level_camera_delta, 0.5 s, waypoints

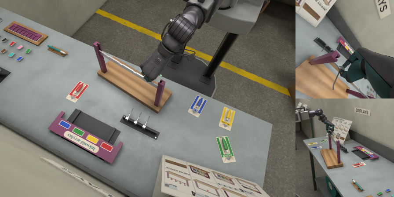R 40 600 409, -18 95 27, -58 12 -81, 0, tips 15 40 122, 16 62 122, 7 33 70, -8 29 65, -16 31 56. Base. Camera 820, 4 89 46, 100 -5 0

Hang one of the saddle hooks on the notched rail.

R499512500500500500501t501513495i501491498m500500500r500499499l500499502 B500501500
